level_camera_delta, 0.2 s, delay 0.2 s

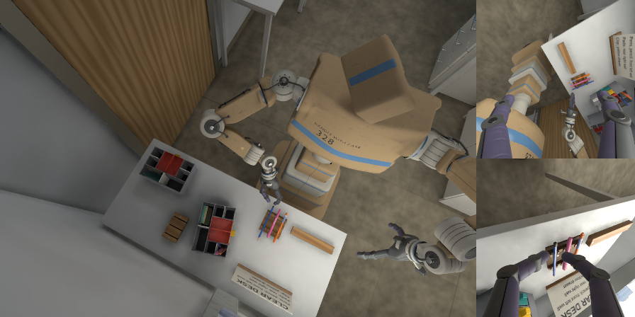R 153 1262 200, 15 78 -61, 78 -47 -41, 18, tips 0 -18 146, 0 17 146. L 446 932 23, -20 96 21, -79 -3 -61, 126, tips 0 75 146, 0 -74 147. Base. Camera 1316, 0 95 30, 100 0 0

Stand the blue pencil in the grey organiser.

R499501501500500500501t500500500i500500500 L500500500 B500500500
